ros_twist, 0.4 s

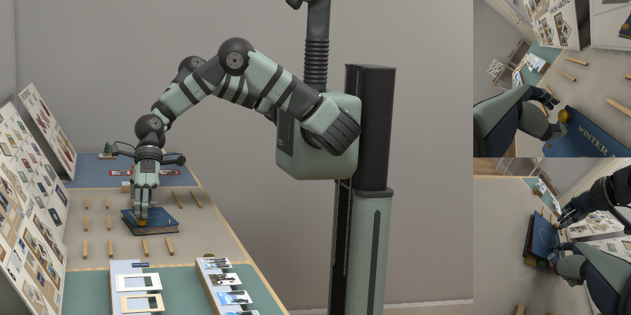R 520 72 18, 7 17 -98, 34 92 19, 0, tips 28 66 79, 24 93 102, 5 34 54, -8 31 49. L 537 232 54, 1 -1 -100, -10 -99 1, 37, tips 12 -15 104, 20 -64 105, 6 -64 105, -9 -34 55. Base. Camera 655 1667 469, -22 -96 -19, -97 22 3

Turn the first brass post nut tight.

right_twist: {linear: {x: -0.001, y: -0.001, z: -0.004}, angular: {x: 0.00, y: 0.00, z: 0.01}}
right_gripper: {position: 0.000}
right_thumb: {thumb_x: 0.000, thumb_y: 0.000, thumb_z: 0.000}
right_index: {index_x: 0.000, index_y: -0.005, index_z: 0.003}
right_middle: {middle_x: 0.000, middle_y: 0.000, middle_z: 0.000}
right_ring: {ring_x: 0.000, ring_y: 0.000, ring_z: 0.000}
left_twist: {linear: {x: -0.001, y: -0.001, z: 0.001}, angular: {x: 0.00, y: 0.00, z: 0.00}}
left_gripper: {position: 0.037}
left_thumb: {thumb_x: 0.000, thumb_y: 0.000, thumb_z: 0.000}
left_index: {index_x: 0.000, index_y: 0.000, index_z: 0.000}
left_middle: {middle_x: 0.000, middle_y: 0.000, middle_z: 0.000}
left_ring: {ring_x: 0.000, ring_y: 0.000, ring_z: 0.000}
cmd_vel: {linear: {x: 0.000, y: 0.000}, angular: {z: 0.000}}
